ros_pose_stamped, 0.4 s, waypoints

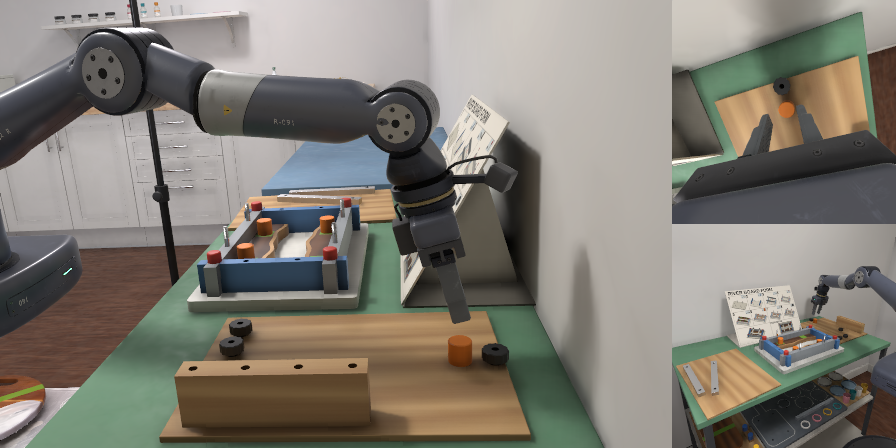R 785 -131 83, 24 1 -97, 2 -100 0, 37. Base. Camera 736 -790 379, -12 95 -28, 99 11 -7
pose: {position: {x: 0.7853, y: -0.1310, z: 0.0834}, orientation: {x: -0.992, y: -0.009, z: -0.122, w: 0.004}}
gripper: {position: 0.0374}
base: {forward: 0.0000, left: 0.0000, turn_left: 0.000}

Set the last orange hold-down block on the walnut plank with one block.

pose: {position: {x: 0.7873, y: -0.1323, z: 0.0311}, orientation: {x: -0.992, y: -0.009, z: -0.124, w: 0.002}}
base: {forward: 0.0000, left: 0.0002, turn_left: 0.000}
